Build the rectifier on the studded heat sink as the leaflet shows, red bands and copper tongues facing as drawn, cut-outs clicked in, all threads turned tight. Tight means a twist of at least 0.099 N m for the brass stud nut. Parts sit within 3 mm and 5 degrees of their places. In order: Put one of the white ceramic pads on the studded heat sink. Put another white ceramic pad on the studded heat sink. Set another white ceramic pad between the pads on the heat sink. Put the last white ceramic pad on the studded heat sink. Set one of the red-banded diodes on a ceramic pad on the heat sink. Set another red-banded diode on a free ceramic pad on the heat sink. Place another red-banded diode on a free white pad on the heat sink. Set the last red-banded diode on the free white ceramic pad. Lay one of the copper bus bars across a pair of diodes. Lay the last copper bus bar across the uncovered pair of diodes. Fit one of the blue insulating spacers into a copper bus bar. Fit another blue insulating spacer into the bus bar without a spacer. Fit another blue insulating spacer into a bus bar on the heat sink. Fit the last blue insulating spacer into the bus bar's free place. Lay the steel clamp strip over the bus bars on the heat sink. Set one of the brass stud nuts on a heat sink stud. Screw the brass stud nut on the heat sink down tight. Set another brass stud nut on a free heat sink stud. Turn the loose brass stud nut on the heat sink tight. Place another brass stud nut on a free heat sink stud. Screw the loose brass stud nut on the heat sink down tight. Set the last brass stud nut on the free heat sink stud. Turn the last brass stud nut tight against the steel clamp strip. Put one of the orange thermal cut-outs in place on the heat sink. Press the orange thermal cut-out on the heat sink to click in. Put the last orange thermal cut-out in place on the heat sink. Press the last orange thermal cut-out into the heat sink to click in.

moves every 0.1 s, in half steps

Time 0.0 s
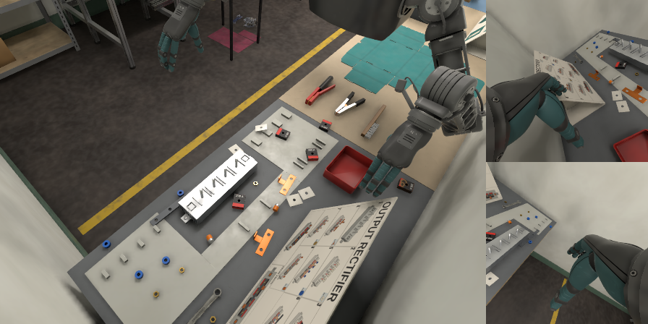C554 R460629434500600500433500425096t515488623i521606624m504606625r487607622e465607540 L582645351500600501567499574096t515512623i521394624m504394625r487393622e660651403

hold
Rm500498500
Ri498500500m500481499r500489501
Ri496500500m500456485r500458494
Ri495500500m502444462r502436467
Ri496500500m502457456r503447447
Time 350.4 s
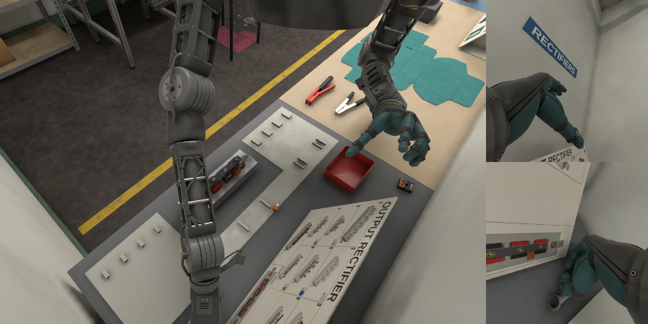C554 R486705278500600500501500400005t517529606i519554608m507544574r490541566e469615381 L560604334434515427459574553096t515512623i521394624m504394625r487393622e610641463

Rt501506498i501497497m500500497r500500497
hold
Ri501494497m500500497r500500497
Rm500500497r500500497
Rt499503498m500500497
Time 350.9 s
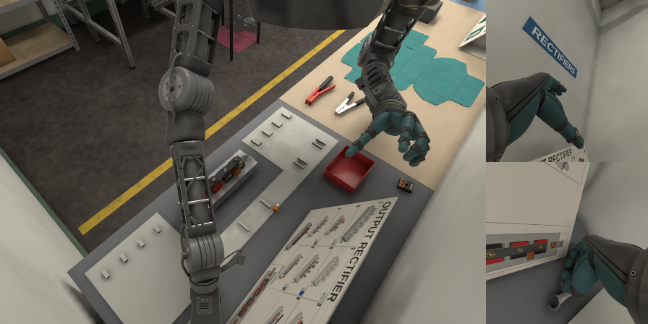C554 R486704278500600500501500400002t518533607i520556609m507544571r490541562e469615381 L560604334434515427459574553096t515512623i521394624m504394625r487393622e610641463

Rm500500497r500500497
R500498500
R500488500m500500497r500501497
R500474500
R500456500m500500497r500501498
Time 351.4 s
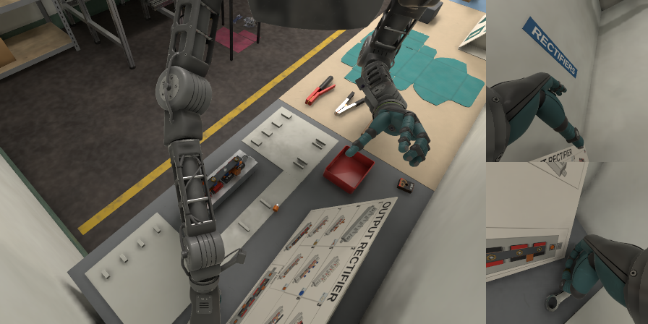C554 R486702278500600500501500400002t518533607i520556609m507544566r490541558e466615382 L560604334434515427459574553096t515512623i521394624m504394625r487393622e610641463

R500444512500498500500
R502434532500494500500m500501498r500501499e419502535
R501440563500492500500
R503460595502492500500
R506478615502490500500
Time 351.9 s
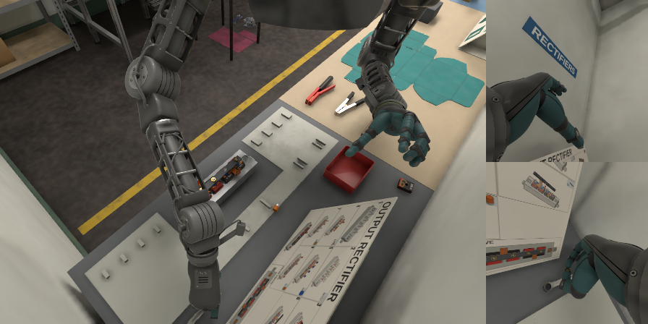C554 R486687291500600500505500400002t518533607i520556609m507545563r490543556e445617394 L560604334433515427459574553096t515512623i521394624m504394625r487393622e610641463

R507484623502488500500
R505486623500488500500e424492578
R505488621500488500500e430482575
R505488623502488498500
R505488623502488498500
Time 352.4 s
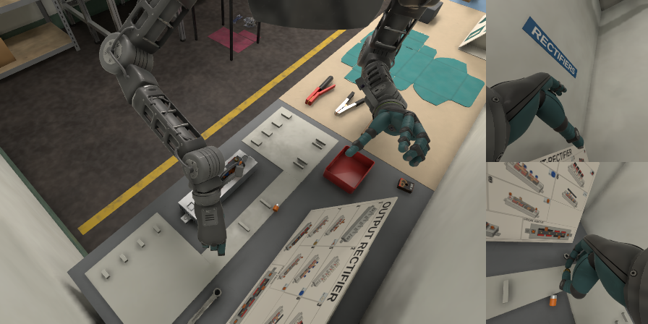C554 R487683324500600499516499401002t518533607i520556609m507545563r490543556e425615416 L560604334433515427459574553096t515512623i521394624m504394625r487393622e610641463

R505488621502488500500
R507488621502488500500
R507486621502488500500
R505488621502488500500
R504488615500490500500e462446549
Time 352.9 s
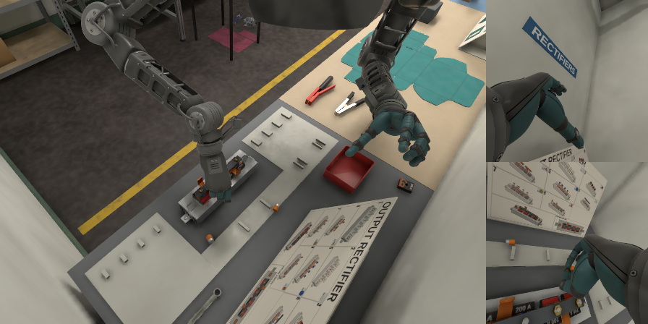C554 R489679356500600500526500404002t518533607i520556609m507545563r490543556e412605434 L560604334433515427459574553096t515512623i521394624m504394625r487393622e610641463

R504490603500492500500
R504494582502494500500
R504506558502494500500
R502514536
R501516516
